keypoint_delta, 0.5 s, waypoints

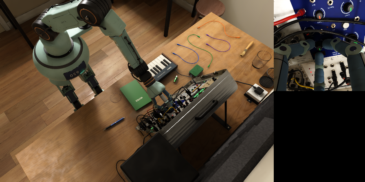R 136 946 445, 59 50 -63, 76 -60 24, 19, tips 0 -18 146, 14 7 145, -16 9 146. Base. Camera 1099, -2 87 50, 100 3 0

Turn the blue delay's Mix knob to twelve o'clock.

R500501502492506498505495502t500496501i506508503m501500500 B500500500
